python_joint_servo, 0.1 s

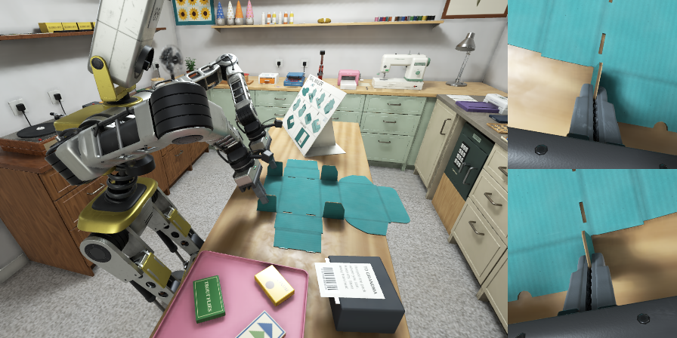R joints 116 15 -124 116 -106 63 -69, 433 -50 50, 46 -5 -89, -11 -99 0, 2. L joints 115 43 -126 122 -113 57 -100, 456 159 51, 45 -5 -89, -11 -99 0, 2. Torso joints 376. Base. Camera 465 -660 514, -9 86 -51, 100 9 -2
right.servo_j([2.030, 0.263, -2.156, 2.030, -1.857, 1.104, -1.201])
right.gripper.move(0.002)
left.servo_j([2.004, 0.748, -2.199, 2.131, -1.977, 0.997, -1.738])
left.gripper.move(0.002)
torso.move(0.376)
base.move(0.000, 0.000, 0.000)

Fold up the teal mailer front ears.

right.servo_j([2.042, 0.267, -2.146, 2.114, -1.873, 1.130, -1.127])
right.gripper.move(0.000)
left.servo_j([2.011, 0.772, -2.199, 2.222, -2.017, 1.032, -1.670])
left.gripper.move(0.000)
